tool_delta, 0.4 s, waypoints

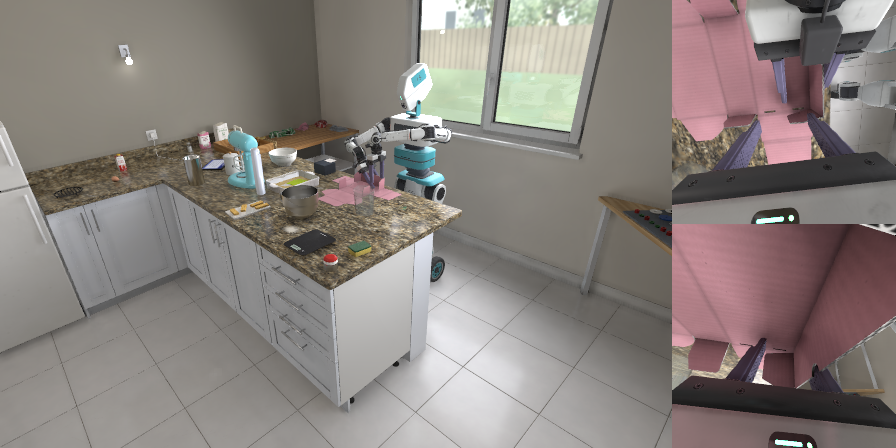R 217 955 2426, 44 76 -49, 74 1 67, 65. L 212 886 2366, 0 100 1, 71 -1 70, 86. Base. Camera 975, -2 45 89, 100 5 0

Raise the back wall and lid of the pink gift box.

R506499507499501501501 L504424498511500504500 B500500500
